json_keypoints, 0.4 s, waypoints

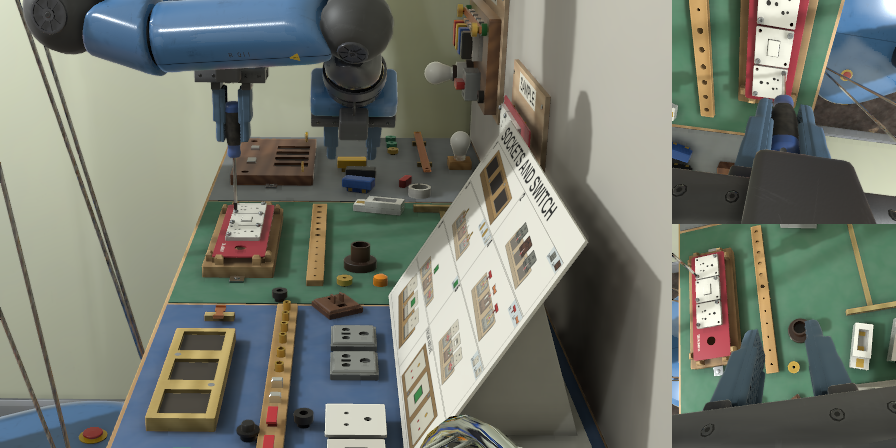R 510 -175 180, 0 67 -75, 100 0 -1, 37. L 349 9 149, 0 0 -100, -100 4 0, 22. Base. Camera 487 -1382 510, 0 94 -34, 100 0 1
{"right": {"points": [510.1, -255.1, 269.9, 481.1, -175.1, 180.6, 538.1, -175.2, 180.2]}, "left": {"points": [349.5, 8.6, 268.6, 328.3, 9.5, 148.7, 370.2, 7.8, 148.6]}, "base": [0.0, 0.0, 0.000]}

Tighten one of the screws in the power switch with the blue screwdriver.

{"right": {"points": [510.0, -255.3, 269.8, 481.0, -175.2, 180.6, 538.0, -175.3, 180.1]}, "left": {"points": [354.4, 7.6, 275.1, 345.8, 2.0, 155.1, 362.9, 12.8, 155.1]}, "base": [0.0, 0.1, 0.000]}
